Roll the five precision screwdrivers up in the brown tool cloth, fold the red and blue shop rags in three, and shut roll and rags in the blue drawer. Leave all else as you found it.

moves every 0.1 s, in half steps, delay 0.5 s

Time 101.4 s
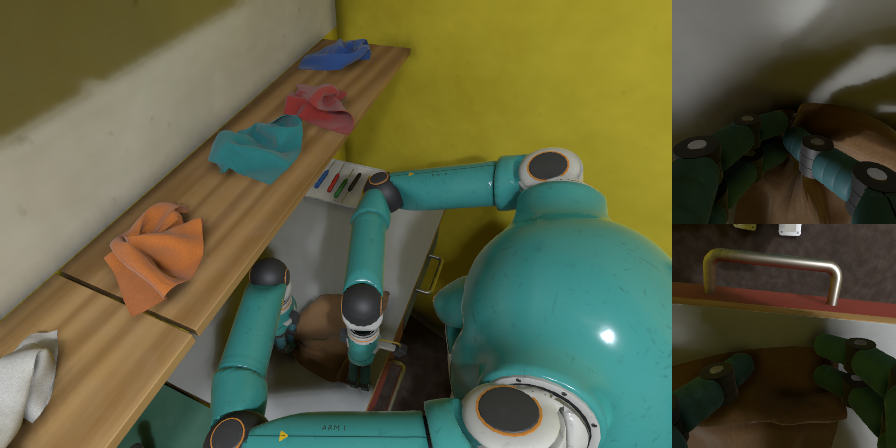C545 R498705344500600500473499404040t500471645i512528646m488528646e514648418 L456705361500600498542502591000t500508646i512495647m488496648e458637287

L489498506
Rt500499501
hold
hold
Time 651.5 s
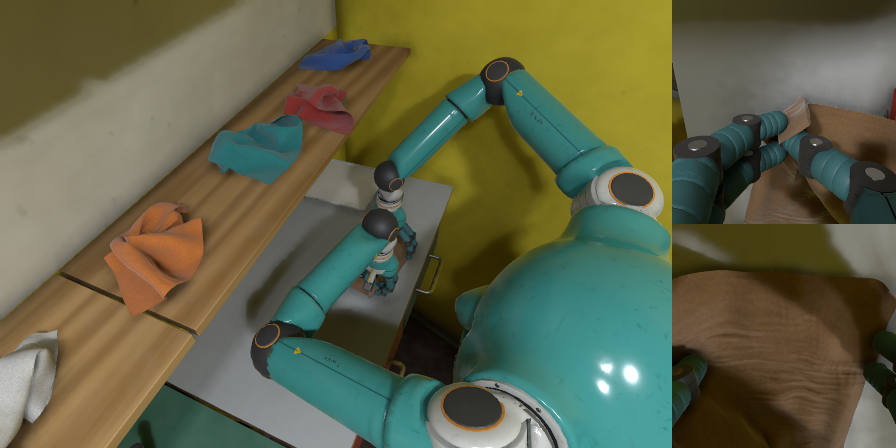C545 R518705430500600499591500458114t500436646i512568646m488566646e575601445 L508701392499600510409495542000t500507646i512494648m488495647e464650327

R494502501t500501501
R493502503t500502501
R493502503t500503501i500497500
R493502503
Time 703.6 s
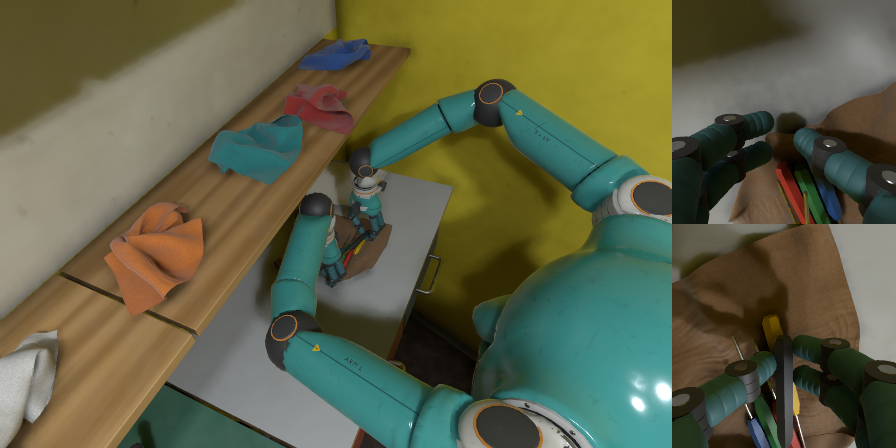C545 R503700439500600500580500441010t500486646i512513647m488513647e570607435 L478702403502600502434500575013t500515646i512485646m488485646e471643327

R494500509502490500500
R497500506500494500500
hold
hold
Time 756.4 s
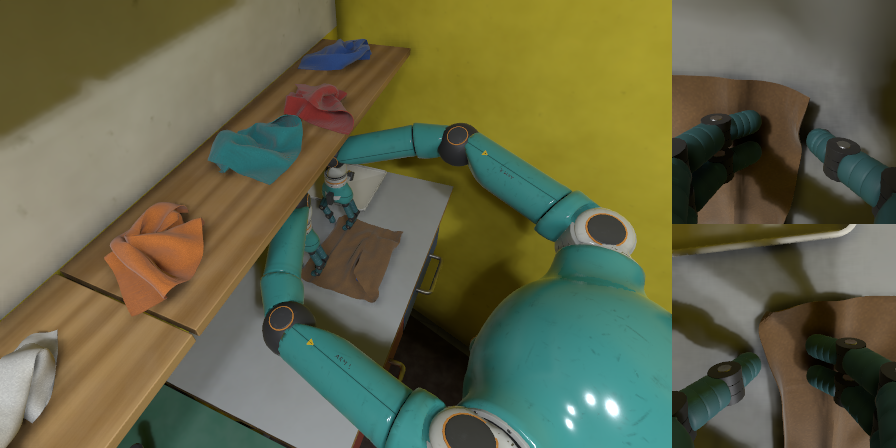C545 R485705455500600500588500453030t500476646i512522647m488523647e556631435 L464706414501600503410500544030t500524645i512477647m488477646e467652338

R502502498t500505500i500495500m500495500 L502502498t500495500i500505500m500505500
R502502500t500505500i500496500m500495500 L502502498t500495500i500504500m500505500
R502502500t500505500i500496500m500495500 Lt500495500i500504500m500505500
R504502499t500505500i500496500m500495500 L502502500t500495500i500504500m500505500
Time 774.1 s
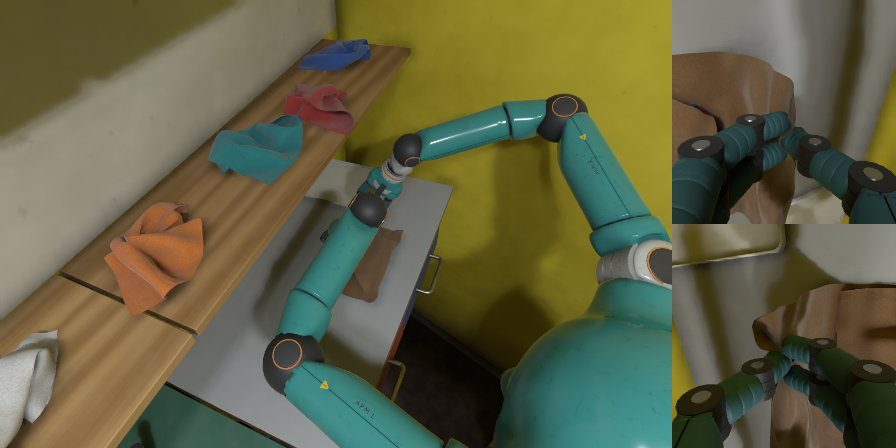C545 R506682445459589522579546459000t500496647i512507648m488507648e602612426 L484681404467588534421454541000t500507647i512496647m488495648e472642318

R520496491497500495500 L522494489497500495500
R509498495 L511498496
R502498498 L502500498
hold
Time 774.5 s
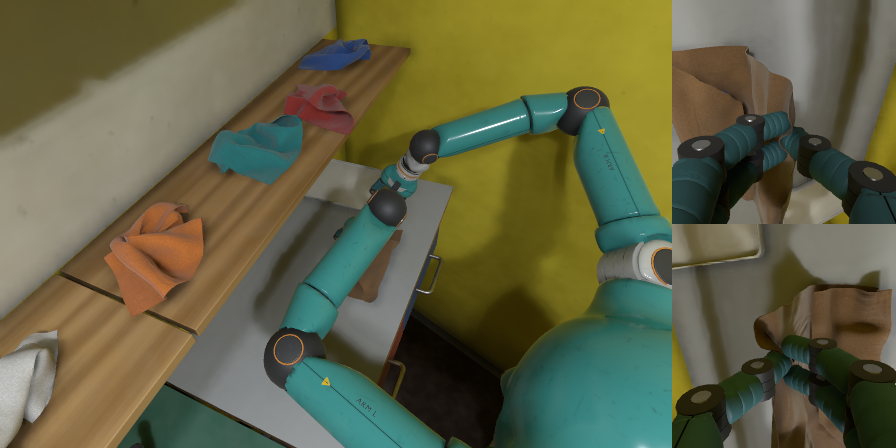C545 R514679441460589521579545459000t500496647i512507648m488507648e610609426 L493677400467588534421455541000t500507647i512496647m488495648e473640319

hold
R500500500
R502500498 L502500498500500498500
R509502495497498495500 L509504495499500496500
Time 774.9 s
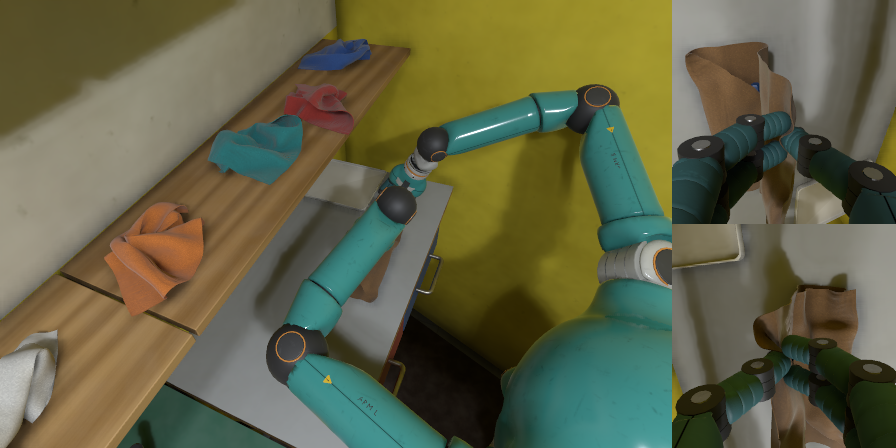C545 R519678439464591519581541458000t500496647i512507648m488507648e613608426 L498676398471590532419459542000t500507647i512496647m488495648e473639320

R515504492494498489500 L517506493495500491500
R524506490491500482500 L528508488492500487500
R533510485491500480500 L535510485490500484500
R535514485491500480500 L535514483491500482500
R532520487491500482500 L535518483491500482500
R528524488490500484500e494500499 L533524485491500482500
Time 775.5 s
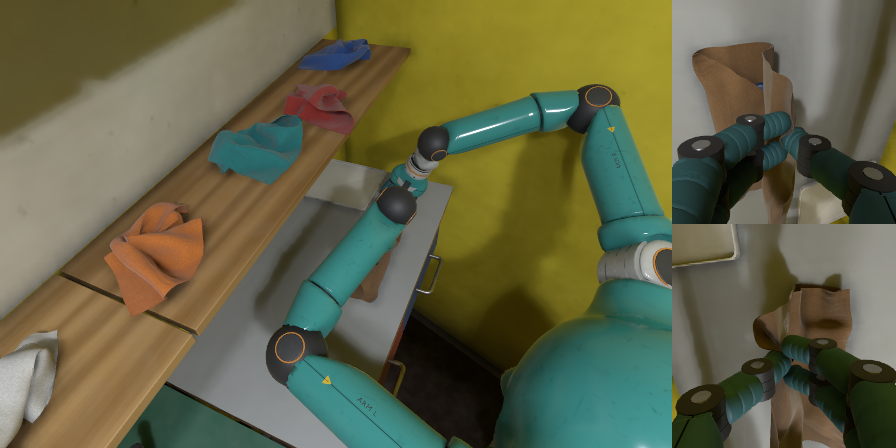C545 R520678438466592518582539458000t500496647i512507648m488507648e614608426 L499676397473591531418461542000t500507647i512496647m488495648e473639320

R528528488492500485500 L530528487492500485500
R526528488492500485500 L529530486492500485500
R524530488492500485500 L528530488492500485500
R522534489492500485500 L524534490492500485500
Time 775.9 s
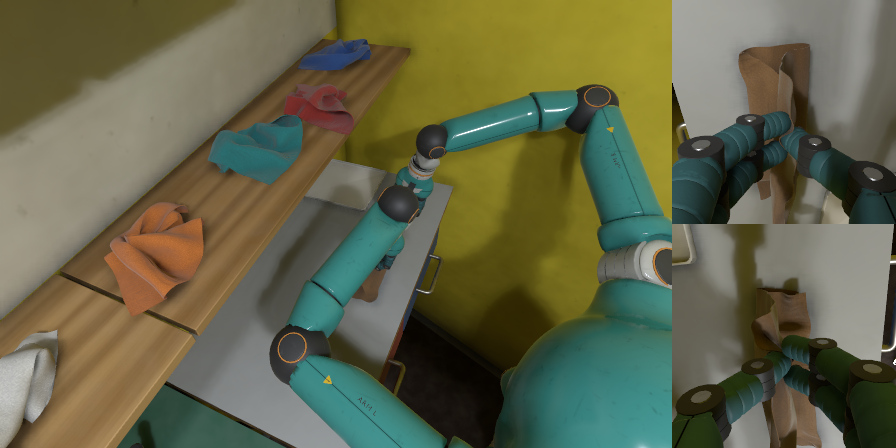C545 R527680435479597511586524456000t500496647i512507648m488507648e613608426 L507679394484595525414474544000t500507647i512496647m488495648e474642321

R520536491492500485500 L520538491490500484500
R517536493492500485500 L517540493491500482500
R515538492492500485500 L517540493493500483500
R513538494492500487500e477512502 L515540492492500485500
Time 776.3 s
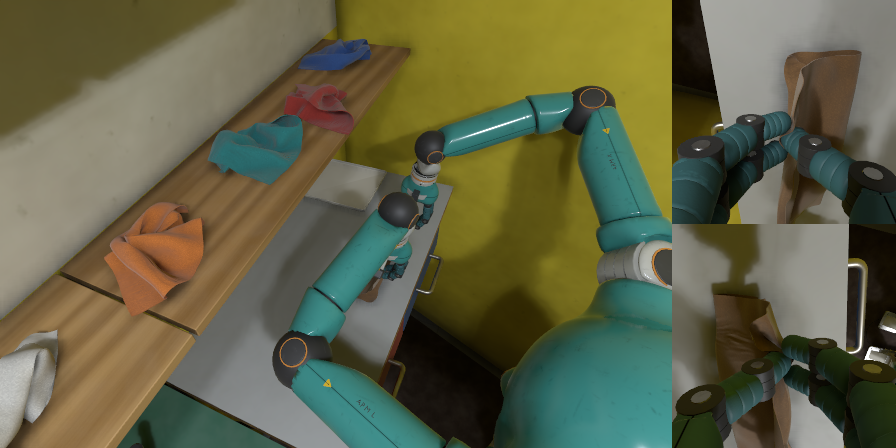C545 R533686432490599505588512454000t500496647i512507648m488507648e612609426 L513685391495598519412487546000t500507647i512496647m488496648e474647321

R511538494492500487500e476508500 L513540494492500487500
R511530496496500489500 L511532496494500489500
R507522497497500493500 L507522497497500493500
L502512498499500496500
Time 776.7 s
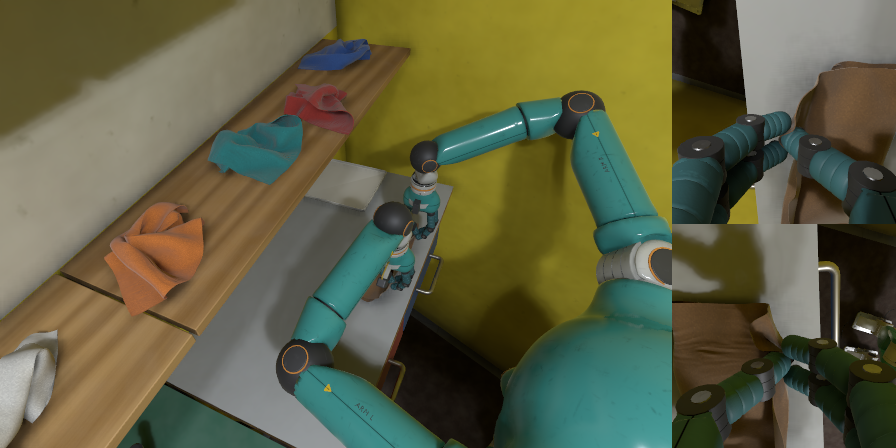C545 R538694430501600500589499454000t500496647i512507648m488507648e609612427 L518693389507599513411501546000t500507647i512497647m488496648e474653321

R502504500
L500500500500500500500
hold
hold
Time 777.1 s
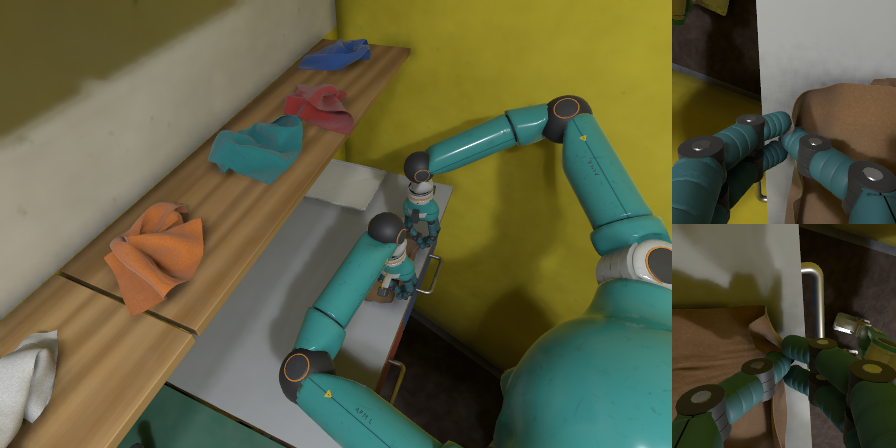C545 R540701429510599495588489454000t500496647i512507648m488507648e604614427 L521700388517598508412511546000t500507647i512497647m488496648e475659320

R502502498498500498500 L505502497
R507502495 L511506496498500498500
R509502495498500498500 L513508494
R511502496 L513506494498500498500
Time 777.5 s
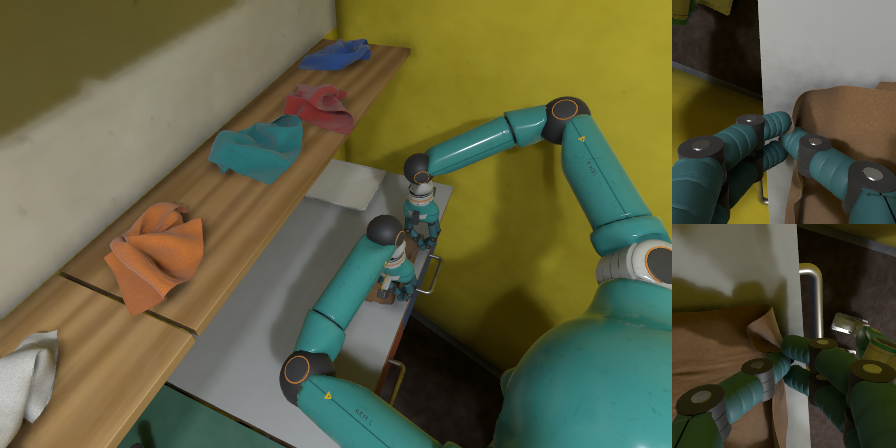C545 R541702429510599495588489454000t500496647i512507648m488507648e604615427 L521701387518598508412512546000t500507647i512497647m488496648e475660320

R511504496499500496500 L513506494
R509504495 L511506496498500498500
L507504497
R502500500
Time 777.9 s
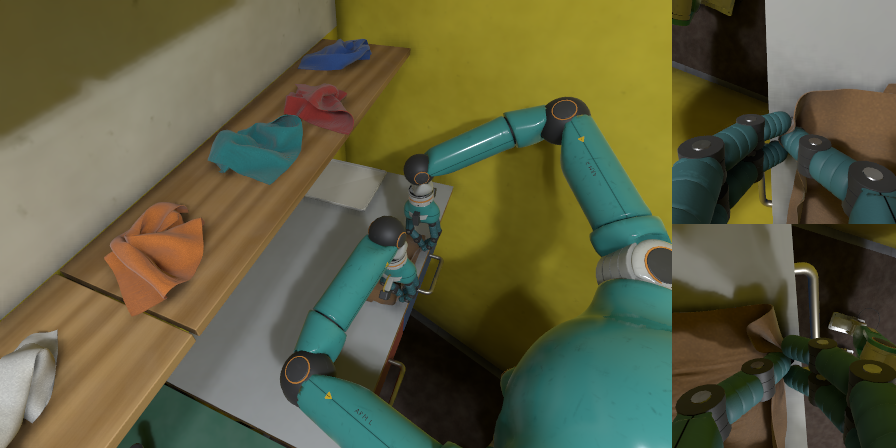C545 R541702428511599494588487455000t500496647i512507648m488507648e604615428 L523702387518598507412513545000t500507647i512497647m488496648e475661320

hold
hold
hold
hold
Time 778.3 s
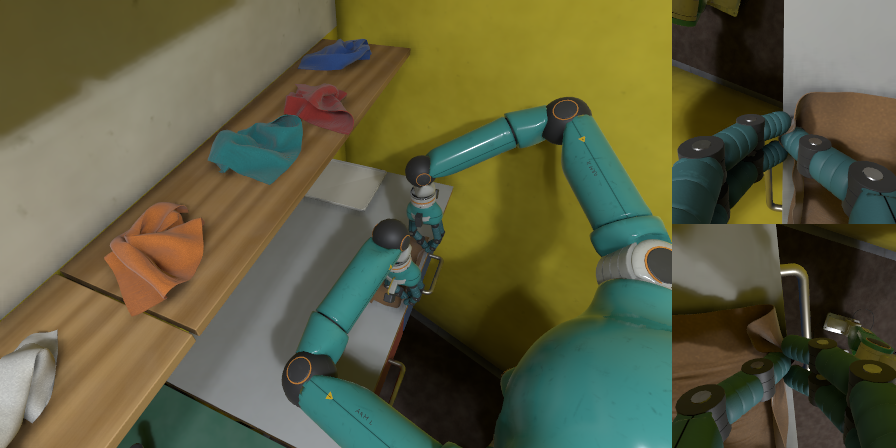C545 R543703427513599493588485455000t500496647i512507648m488507648e604615428 L525703386520598506412515545000t500507647i512497647m488496648e475662320

hold
R502500498i500492497 L502500498i500506497m500509496
R504500499t500504497i500497498m500497498 L504500499t500495497i500501498m500504497
R506500499t500493499i500506499m500506499 L504500499t500505498i500492499m500493498
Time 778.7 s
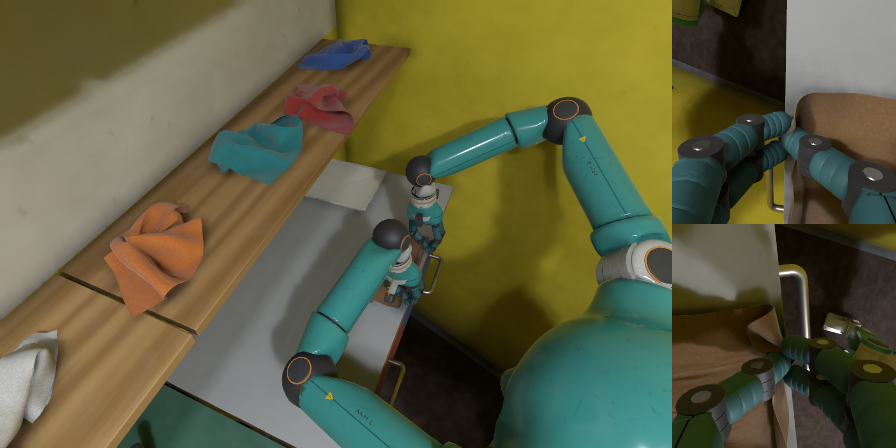C545 R543703427513599493588485455000t500496647i512507648m488507648e604615428 L525703385520598506412515545000t500507647i512497647m488496648e475662320

R507500497t500485499i500512499m500512499 L506500499t500512499i500486500m500486499
R505500497t500484499i500512499m500513499 L507500497t500514499i500485500m500485499
R504500499t500490500i500508500m500508500 L505500497t500509500i500490500m500490500
R504500499 L505500497m500496500
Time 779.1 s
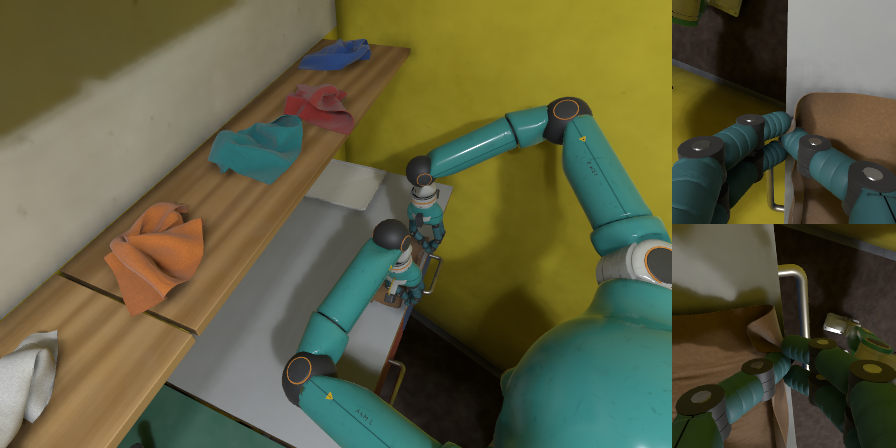C545 R544703427513599493588485455000t500496647i512507648m488507648e604615428 L526703385520598506412515545000t500507647i512497647m488496648e475662320

R505500497 Li500499500
hold
hold
hold
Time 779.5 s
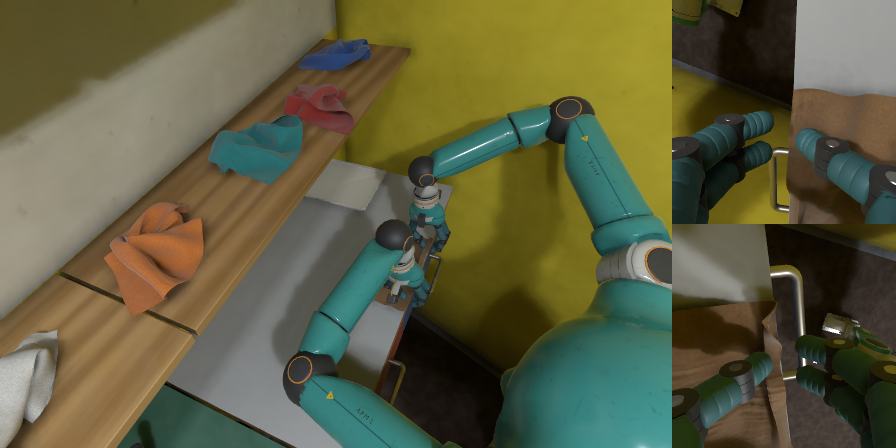C545 R545703427513599493588485455018t500482645i512517646m488517646e606615428 L527703385520598506412515545018t500518645i512483646m488483646e476662320

L502500500
R502500498 L504500499
R509502497 L509502495
R513502494 L513502494
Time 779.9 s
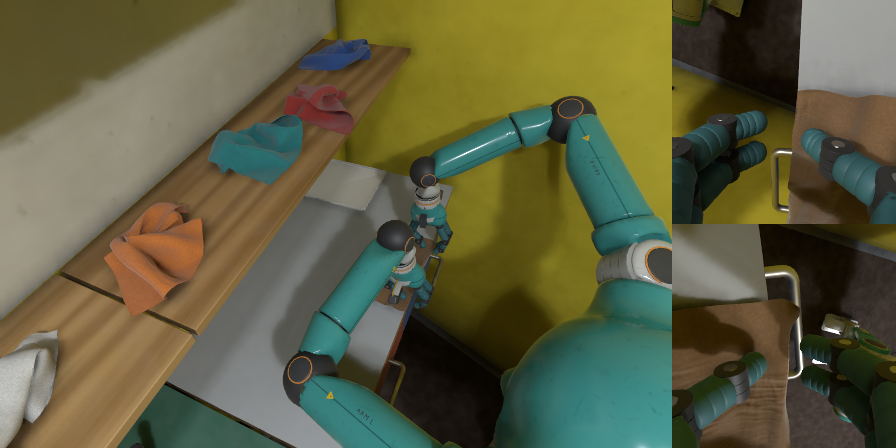C545 R546703426513599493588485455022t500480646i512519646m488519646e606615428 L527703385520598506412515545022t500520645i512481646m488481647e476662320

R515502492 L515502492
R515502492 L515502492
R517504495 L515504492
R515502494 L513502494
hold
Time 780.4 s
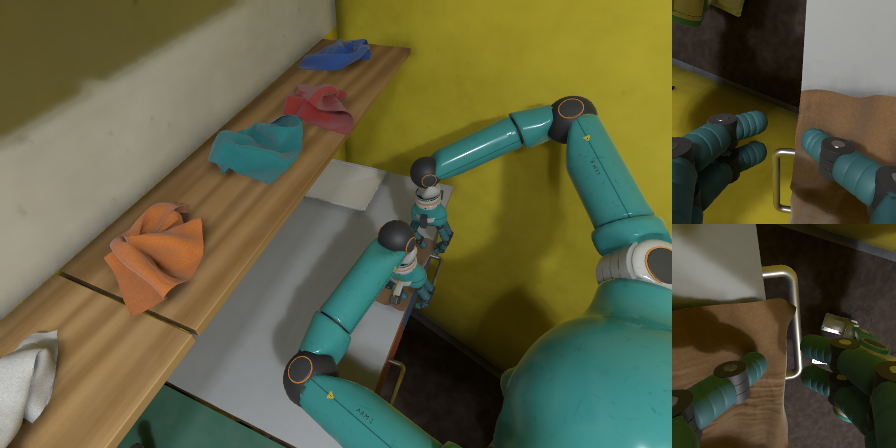C545 R546703426513599493588485455022t500480646i512519646m488519646e607615428 L528703384520598506412515545022t500520645i512481646m488481647e476663321

hold
hold
R500484500t500494500i500507500m500507500e501490496 L500484500t500507500i500493500m500493500
R498466502t500485500i500515500m500515500e505482493 L498466502t500516500i500484500m500484500
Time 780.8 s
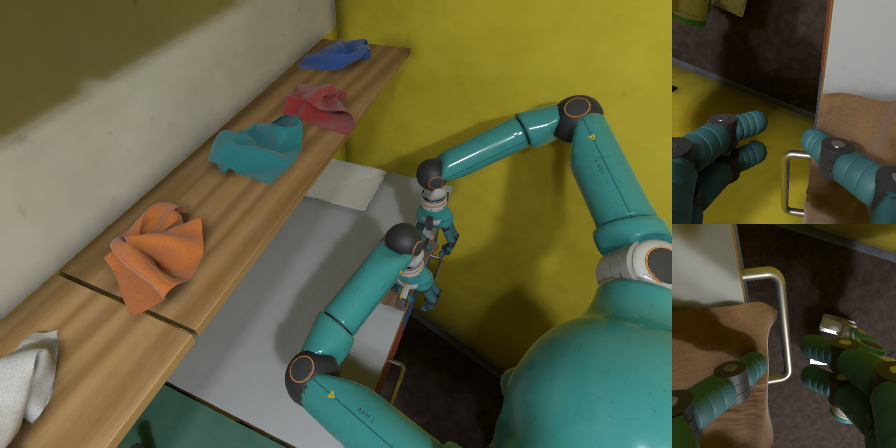C545 R550704425513599493588485455022t500480646i512519646m488519646e610615428 L532704383520598506412515545022t500520645i512481646m488481647e476663321

R489456508502500502500t500478500i500522500m500522500e503482492 L488454502502500500500t500522500i500477500m500477500
R477456517501500504500t500477499i500523500m500523500 L471458504502500502500t500522500i500477500m500477500
R461466528503500507500 L450468508503500507500
R447480538505498507500 L435480512505498509500
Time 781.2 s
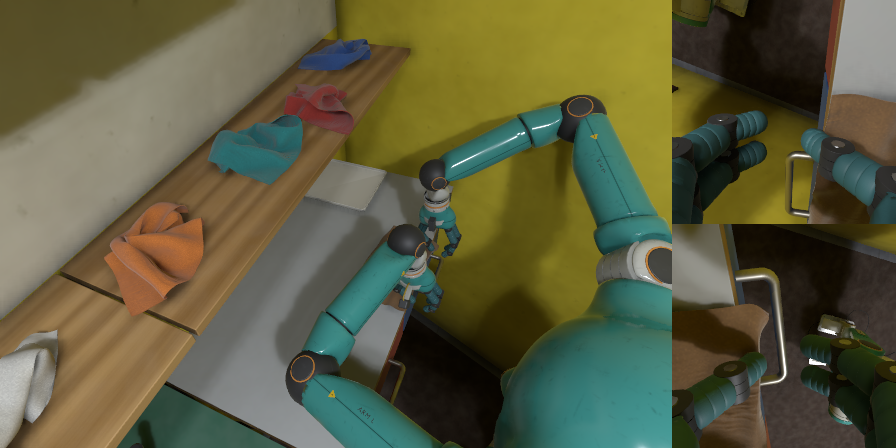C545 R551704424513599493588485455022t500480646i512519646m488519646e611615428 L532704382520598506412515545022t500520645i512481646m488481647e477664321

R441490541505498509500e460504498 L429486513505498509500
R440490543505498509500e458502495 L429488513505500509500m500499500
R442488544505498509500e462506496 L429488513504498511500
R445488542505500509500e462508496 L431488511504498511500
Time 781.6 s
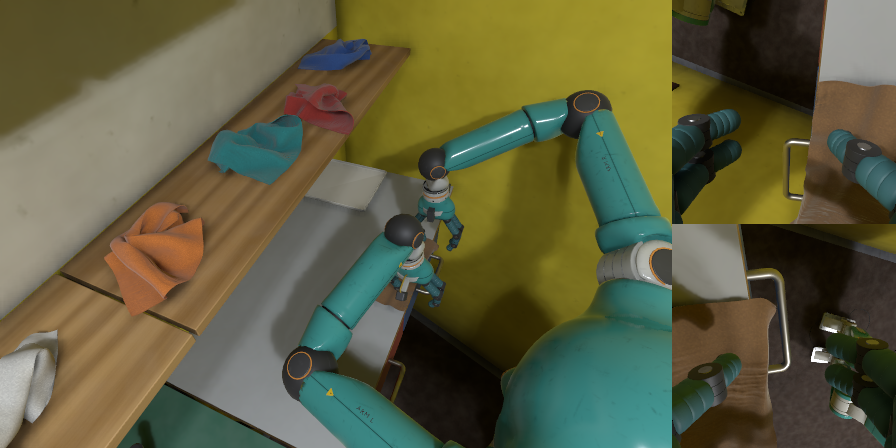C545 R548695426511599494588487455064t500459646i512539647m488539647e612612427 L530695383519598507412514545065t500542646i512460647m488460647e475659321

R454490533505500509500 L444490509
R468494523 L461492506503500505500
R484496512 L481496503
R495498503502500502500
